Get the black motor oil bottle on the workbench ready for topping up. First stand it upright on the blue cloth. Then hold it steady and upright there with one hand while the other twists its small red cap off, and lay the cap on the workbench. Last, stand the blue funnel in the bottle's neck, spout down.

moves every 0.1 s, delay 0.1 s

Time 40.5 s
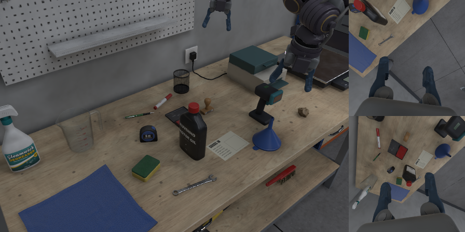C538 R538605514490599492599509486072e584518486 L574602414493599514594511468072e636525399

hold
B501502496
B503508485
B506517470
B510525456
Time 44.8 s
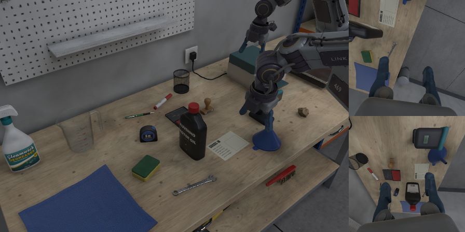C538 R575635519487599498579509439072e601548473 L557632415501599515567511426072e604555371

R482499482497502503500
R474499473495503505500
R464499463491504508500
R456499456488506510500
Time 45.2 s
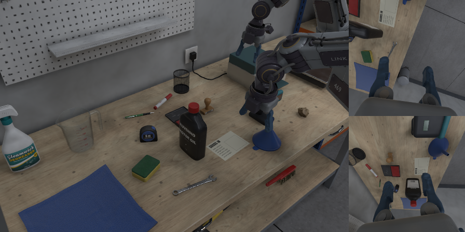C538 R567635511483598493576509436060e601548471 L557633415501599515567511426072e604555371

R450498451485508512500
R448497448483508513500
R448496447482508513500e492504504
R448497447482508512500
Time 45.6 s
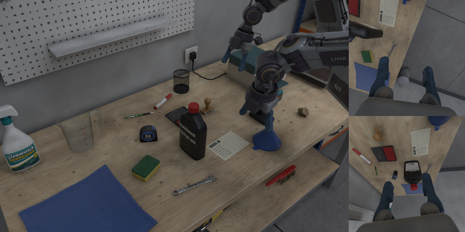C538 R549634493468592478569507428060e600549472 L557633415501599515567511426072e604555371

R449499448483507511500
R450504450485506510500
R457512458489504507500
R466519467
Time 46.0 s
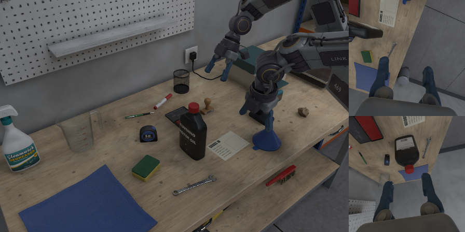C538 R532635476457583466563501422060e594553472 L557633415501599515567511426072e604555371

R478520479497501503500
R487517488
R494510495
hold
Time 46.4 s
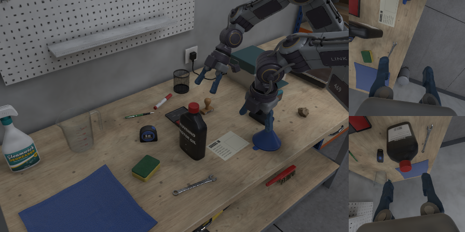C538 R526642470455582464562500422060e589557471 L557633415501599515567511426072e604555371

hold
hold
R498504499
R495509497
R491517494e489510504
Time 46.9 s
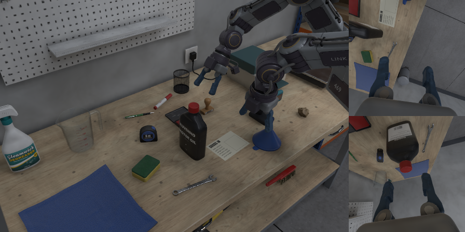C538 R525642470455581464562500422060e588558471 L557633415501599515567511426072e604555371

R487524491e485514505
R484529489
R482531488
R483530487
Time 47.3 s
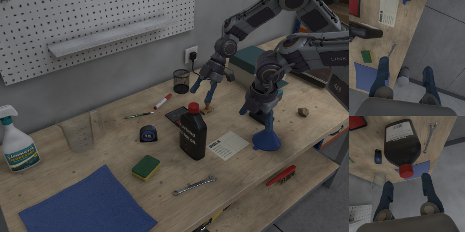C538 R520651467455581464562500422060e582564472 L557633415501599515567511426072e604555371

R485528488
R488522491
R492515493
R496508497
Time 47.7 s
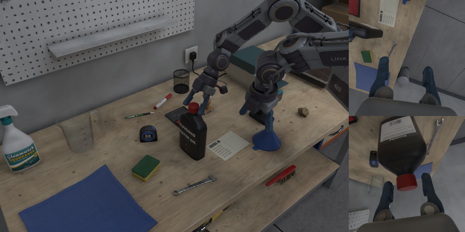C538 R515660463455581464562500422060e577571472 L557633415501599515567511426072e604555371

hold
hold
hold
R500500500500500500460
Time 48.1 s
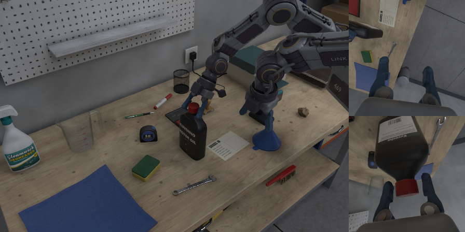C538 R515661462454581464562500422060e577571472 L557633415501599515567511426072e604555371

R499500500500500500460
R499500500500500500460
R500500500500500500460
R500500500500500500460
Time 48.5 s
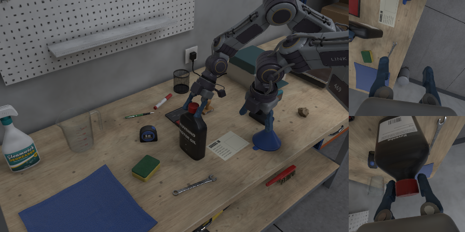C538 R515661462455581464562500422037e577572472 L557633415501599515567511426072e604555371

R500500500500500500463
hold
hold
hold
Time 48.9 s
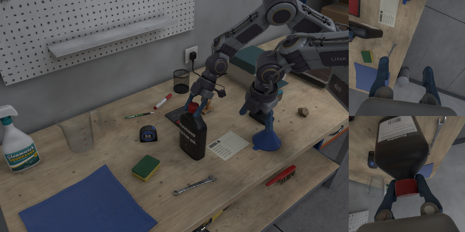C538 R515661462455581464562500422035e577572472 L557633415501599515567511426072e604555371

hold
hold
hold
R500495500
R500489500
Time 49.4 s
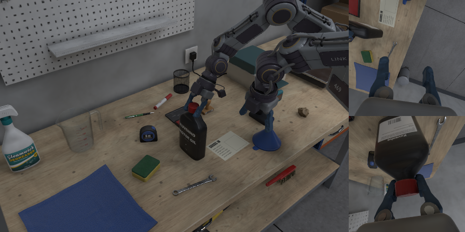C538 R515661462455581464562500422035e577571472 L557633415501599515567511426072e604555371

R500477500
R499465500e515477506
R499451500
R498444500
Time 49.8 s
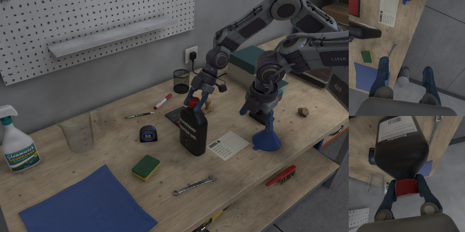C538 R515652462455581464562500422035e581565473 L557633415501599515567511426072e604555371

R493446499
R490455498
R487469497
R488482497
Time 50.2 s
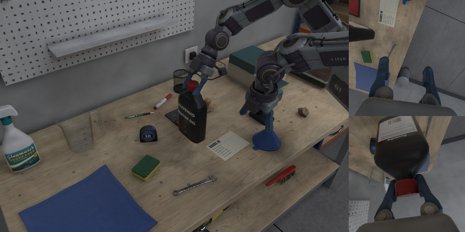C538 R512636461455582464562500422035e587558474 L557633415501599515567511426072e604555371

R491492498
hold
hold
hold
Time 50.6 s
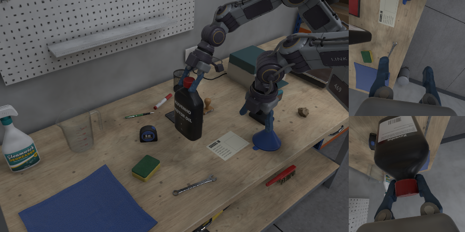C538 R510634461455581464562500422035e586559475 L557633415501599515567511426072e604555371

hold
hold
B502498503
B507494512
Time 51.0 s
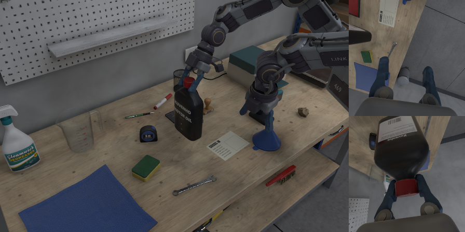C538 R510635461455581464563500422035e586559475 L557633414501599515567511426072e604555371

B515487525
R499497500500500500500 B523480538
B530475550
R499497501 B536471560
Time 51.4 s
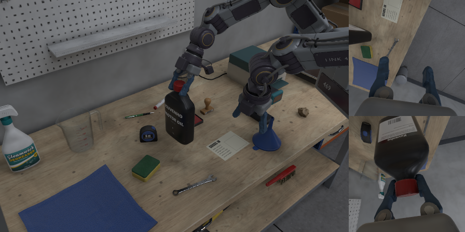C538 R497635452459582459570500429035e571559474 L549633411499599515574511434072e600555373

B541467568
B545464573
B547463577
B548463578
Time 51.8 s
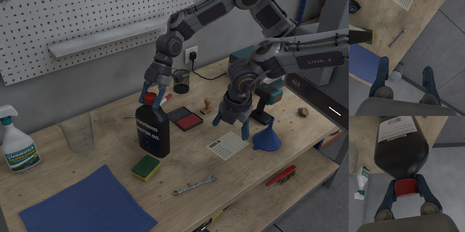C538 R475635431468582452584500445035e542559468 L534633402496599515586511451072e593555375

B547464576
B544465571
B539468564
B534472556
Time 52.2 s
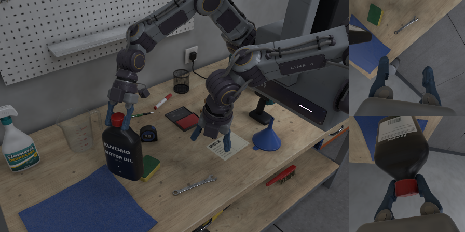C538 R457634405479581446593500464035e515559456 L521633390493599514595511470072e584555376

B527478546
B520483534
B512490521
hold
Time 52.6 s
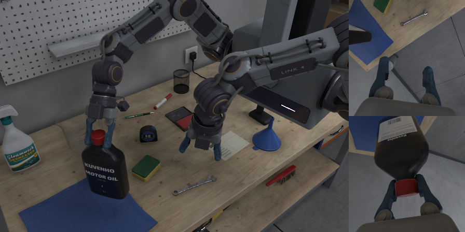C538 R450634391485581444597500475035e503559448 L516633382492599513598511481072e580555375

hold
hold
hold
hold
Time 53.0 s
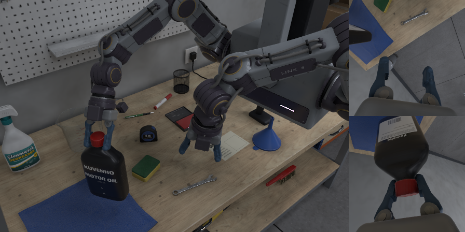C538 R450634391485581444597500475035e503559448 L516633382492599513598511481072e580555375

hold
R500503499 L497503500501498501500
R500510498 L493507500501495503500
R501522495 L487513499503490506500
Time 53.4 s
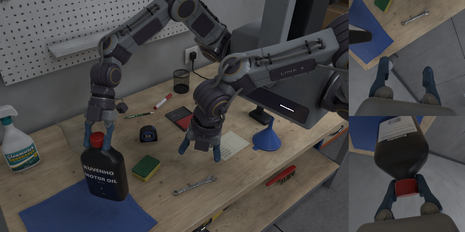C538 R450636391485582444597500475035e502560447 L515634382490599513598512483072e579556375

R502533493 L481519499505484509500
R502542491e484521491 L475525499510475514500
R502546492 L471529499514468518500
R501540496 L467531499520462521500
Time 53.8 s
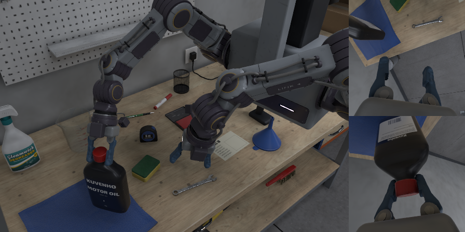C538 R451650388486582444597500475035e498567444 L507642382473594518596526510072e578562366

R501531499 L466531499525459522500
R500520500 L465531499531458523500
R499513500 L466531499535460523500
R499506500 L466531498538463522500
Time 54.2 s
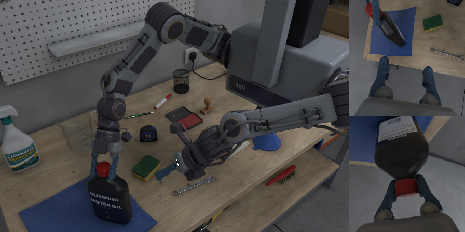C538 R451660387485581444597500475035e495572442 L495653382440575526570534563072e578579352

R500504500500500500519 L467531498541466522500
L468533497540471520500
L470535497537477517500
L473536498525485512500
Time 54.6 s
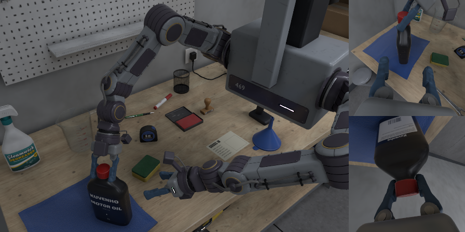C538 R451661387485581444597500475043e494573441 L484664382416546528536508593072e578606346

L476536500
R500500501501502498500 L482529501
R500500501503505496500 L488521502
R500499501505511492500e495497507 L494511501
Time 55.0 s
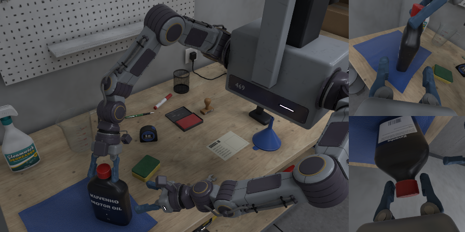C538 R451661387486582445596498472054e494573441 L477675382412538527530500596072e573620351

R500499501508516488500e492497511 L497505501
R500498502511524484500e489499513
R500499502514529481500e487504512
R501498502516534481500
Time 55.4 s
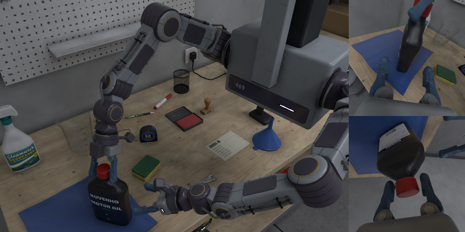C538 R451661388489590459585487449054e491573445 L476676382411538527529500596072e573621352

R501498502518537482500
R501497503519538484500
R501497504519538486500
R502498504517533490500
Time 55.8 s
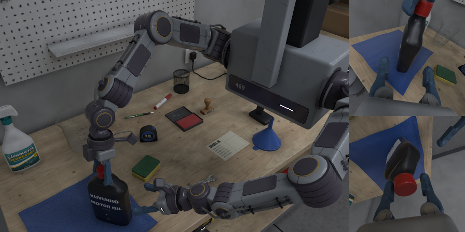C538 R451660389495598483551488415054e487580445 L476676382411538527529500596072e573621352

R503499503515528493500
R503500502511520496500
R502500500507513498500
R501500500504506499500
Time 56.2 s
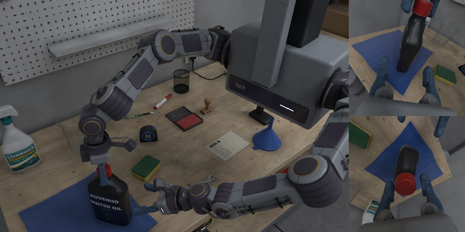C538 R452659390500600498524498403054e490589436 L476676382411538527529500596072e573621352

hold
hold
hold
R501499500 L497501501
R501497500e501501499 L493502503
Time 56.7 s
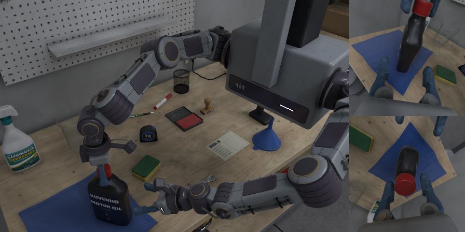C538 R452659390500600500522500403054e491590435 L476676382411538527529500596072e572621352

R502496501e501501499 L485504506500501500500
R502496502e501502499 L478506509500502500500
L473509510
L472511510
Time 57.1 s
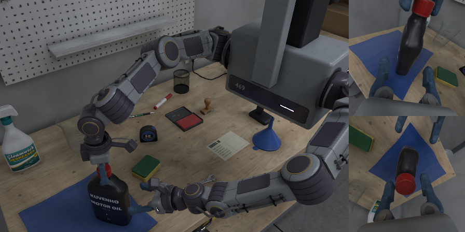C538 R453658390500600500522500403054e491591435 L470678384412537529531500595072e567624358

L473511509
R500500500 L475510509
L480509507
L486506505
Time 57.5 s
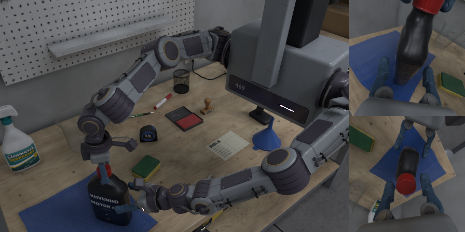C538 R453658390500600500522500403054e492591434 L461682388412537529532500595072e561630370

L492504502
hold
hold
R500500500500500500460 L500500500500500500460
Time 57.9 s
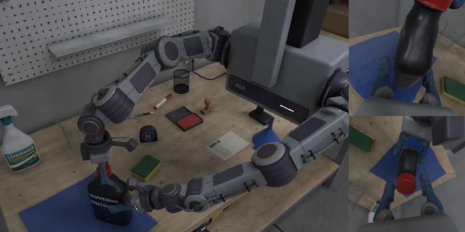C538 R453658390500600500522500403054e492591434 L458683389412537529531500595072e560632374

R500500500500500500460 L500500500500500500460
R500500500500500500460 L500500500500500500460
R500500500500500500460 L500500500500500500460
R500499500500500500460 L500500500500500500460
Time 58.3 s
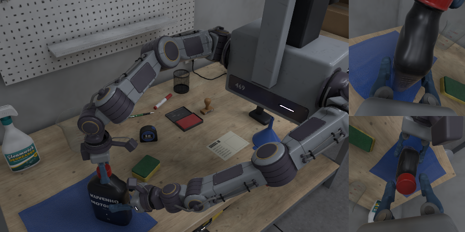C538 R453658390500600500522500403042e492591434 L458683389412537529531500595057e560632374

R500499500500500500461 L500500500500500500490
L500500500500500500490
L500500500500500500490
hold
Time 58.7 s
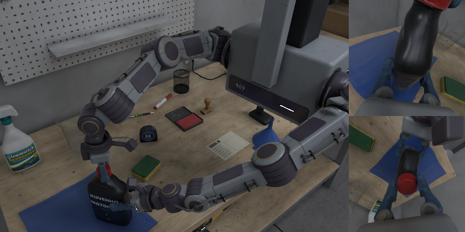C538 R453658390500600500522500403037e492591434 L458683389412537529531500595056e560632374

hold
hold
hold
hold
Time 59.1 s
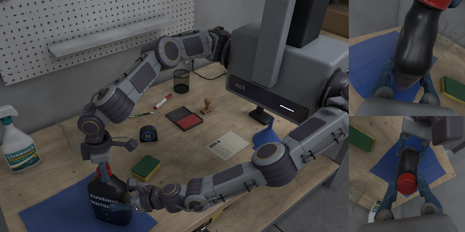C538 R453658390500600500522500403037e492591434 L458683389412537529531500595055e560632374

hold
hold
hold
R500499500500491500500
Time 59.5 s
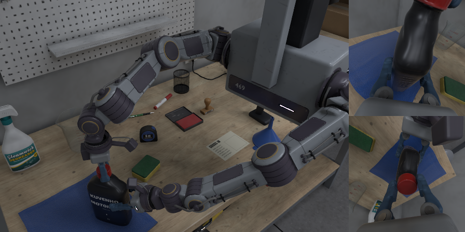C538 R453658390500600500522500403037e492591434 L458683389412537529531500595055e560632374

R500499500500481500500e501501499
R500499500500466500500
R500499500500453500500
R500498500500442500500
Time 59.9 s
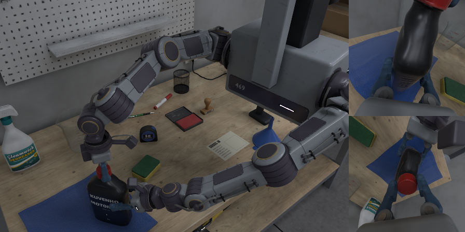C538 R453658390500600500546500411037e491590435 L458683388411537528530500595055e560632374

R500498500500435500500
R500499499500431500500
R500499499500430500500
R500499499499430500500
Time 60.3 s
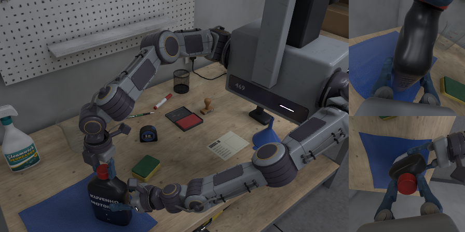C538 R453658390500600501595500470037e492586436 L458683388412537529531500595055e560632374

R501499500499430500500
R501499500499430500500
R501499499500430500500
R500499499500430500500
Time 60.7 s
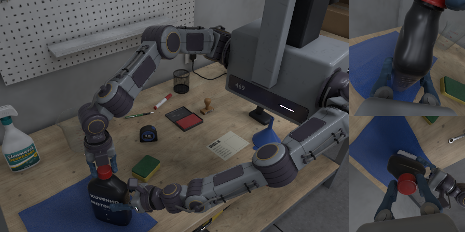C538 R453657390500600500585500552037e493582437 L458683388412537529531500595056e560632374

R500499499500430500500
R500499500499430500500
R501499500499430500500
R501499499499430500500
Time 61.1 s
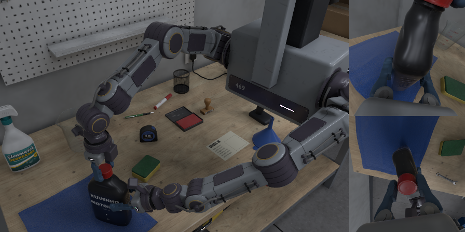C538 R453657390500600501517499599037e494581436 L458683388412537529531501595056e560632374

R501499499499430499500
R500499499499430499500
R500499499499430499500
R501499499499430499500
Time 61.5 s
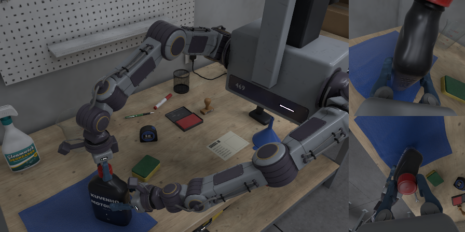C538 R452657390499600501437499577037e496581435 L458683389412538529532502595056e560632374

R501499500499430499500
R501499500500430499500
R501499500500431499500
R501499500500436499500
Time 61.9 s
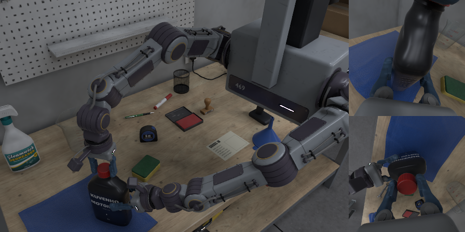C538 R453657390499600500400499503037e496583433 L458683389412538529532501595056e560632374

R500499500500443499500
R500498501501455499500
R499498501501467500500
R500497501500481500500
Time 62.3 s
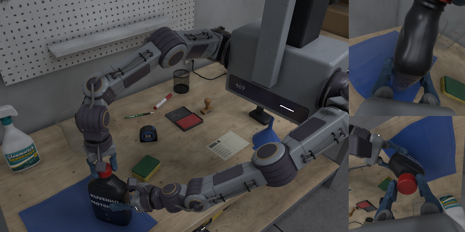C538 R453656390500600500419500441037e495586433 L458683389412538529531500595056e560632374

R500496500
R500496500
hold
R500499500500500500500
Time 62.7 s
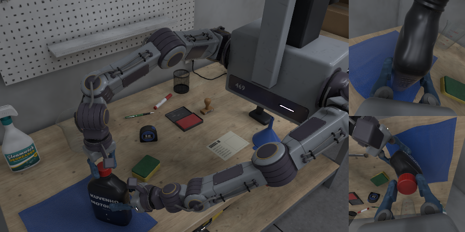C538 R453655390500600500427500432037e495586433 L458683389412538529531500595055e560632374

hold
hold
R500495500
R500489501
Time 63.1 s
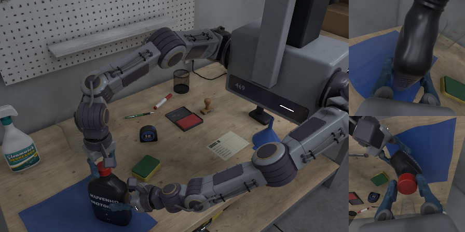C538 R453655390500600500427500432037e495585433 L458683389412538529531500595055e560632374

R499479504500504500500
R499474511500509500500 L500500500501500500517
R497478525500518500500
R497489541501526500500
